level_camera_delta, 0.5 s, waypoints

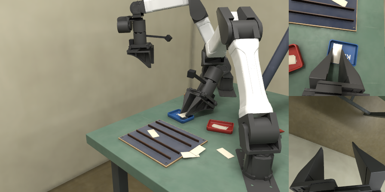R 24 297 1165, 4 100 -1, -19 0 -98, 75. L 133 385 817, -49 78 -38, -61 0 79, 21. Camera 1212, -1 37 93, 100 2 0

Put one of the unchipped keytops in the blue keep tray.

R500500500 L500505501500500500515
